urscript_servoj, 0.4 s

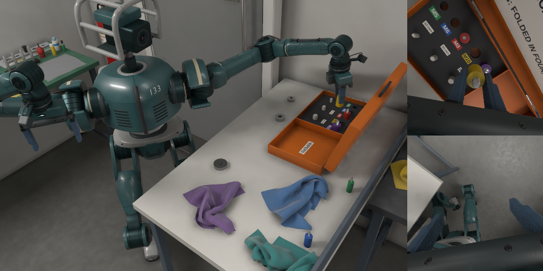R joints 141 59 -96 116 -48 110 -116, 299 -239 291, 0 0 -100, 0 -100 0, 110. L joints 81 116 -67 82 86 -100 46, 172 719 147, 2 14 -99, 99 -17 0, 26. Torso joints 251. Base. Camera 1143 55 879, -78 11 -62, 21 97 -9
servoj([2.4532, 1.0220, -1.6744, 2.0324, -0.8455, 1.9208, -2.0203]) # right
rq_move(0) # right
servoj([1.4060, 2.0165, -1.1618, 1.4264, 1.4952, -1.7432, 0.8070]) # left
rq_move(195) # left
set_torso([0.251])
set_base([0.000, 0.000, 0.0000])

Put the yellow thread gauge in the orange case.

servoj([1.4027, 1.9912, -1.2998, 1.3503, 1.4951, -1.6069, 0.8034]) # left
rq_move(221) # left
set_base([0.000, 0.000, -0.0003])
